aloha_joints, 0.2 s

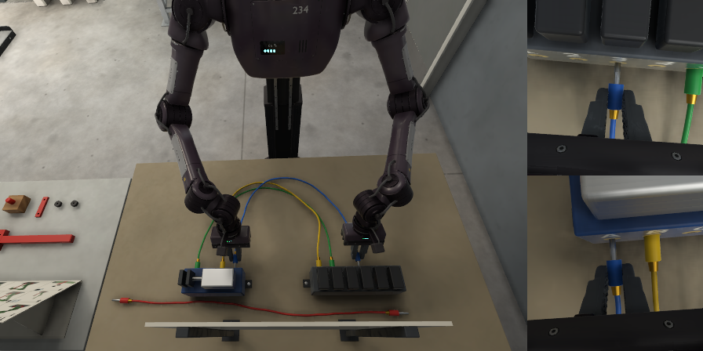R joints 25 25 -34 79 -47 -58 78, 575 -172 51, 37 0 -93, 1 -100 0, 14. L joints 23 28 -30 80 -48 -56 75, 573 208 50, 37 0 -93, 0 -100 0, 14. Torso joints 892. Base. Camera 789 -27 922, -50 -5 -86, 0 100 -6
[0.397, 0.489, -0.518, 1.398, -0.837, -0.983, 1.316, 0.13, 0.444, 0.442, -0.596, 1.378, -0.824, -1.010, 1.361, 0.13, 0.892, 0.000, 0.000, 0.000]

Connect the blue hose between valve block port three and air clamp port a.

[0.436, 0.463, -0.516, 1.337, -0.847, -0.981, 1.299, 0.00, 0.475, 0.420, -0.596, 1.325, -0.822, -1.006, 1.346, 0.00, 0.892, 0.000, 0.000, 0.000]
